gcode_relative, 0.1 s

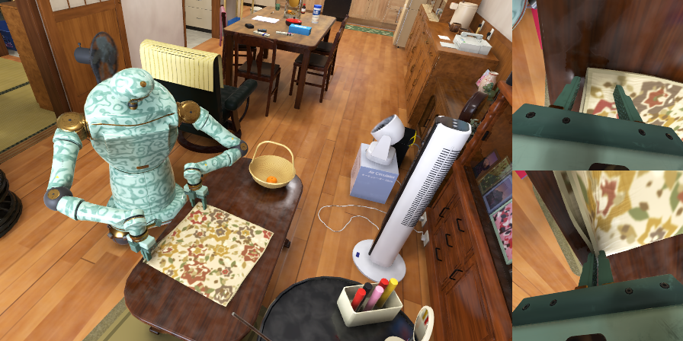R 652 -73 498, 10 8 -99, 80 58 13, 5. L 426 214 482, 11 8 -99, 75 65 14, 57. Camera 1501 -81 1598, -69 38 -62, 42 90 9

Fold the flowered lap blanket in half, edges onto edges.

T1 G91 G1 X0.0 Y0.0 Z0.0 A0.0 B0.0 C0.0 S0.0
T2 G91 G1 X0.2 Y-0.1 Z-0.6 A0.0 B0.0 C0.0 S57.3
